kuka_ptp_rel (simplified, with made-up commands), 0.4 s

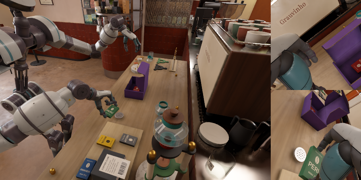R joints 58 58 -42 125 60 -58 -19, 634 -176 121, 34 -6 -94, 39 92 8, 54, tips 21 8 153, 21 110 155, 9 55 79. L joints 57 48 -3 116 57 -96 10, 683 380 304, 9 0 -100, -96 27 -9, 68, tips 22 -14 153, 30 -102 154, 6 -102 155. Torso joints 483. Base. Camera 853 -775 693, -9 82 -57, 99 12 1

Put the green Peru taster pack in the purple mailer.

R: PTP_REL {A1 0.21, A2 0.04, A3 0.13, A4 0.16, A5 0.19, A6 -0.27, A7 0.11}
R: GRIP(39.0)
L: GRIP(68.6)
